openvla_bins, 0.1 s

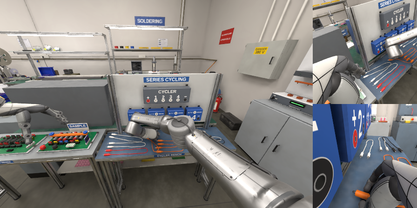R -27 246 808, 4 52 86, 100 3 -7, 11, tips 17 32 122, 18 70 124, 7 47 80, -11 43 71. L -433 106 421, 33 89 33, -26 42 -87, 104, tips 9 10 133, 25 -112 135, 6 -113 135, -11 -113 131. Base. Camera 1340, 0 -90 -44

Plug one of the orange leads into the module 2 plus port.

128 129 128 128 128 128 26 128 128 128 128 128 128 128 128 128 128 128 128 128 128 128 128 128 128 255 128 128 128 128 128 128 128 128 128 128 128 128 128 128 128
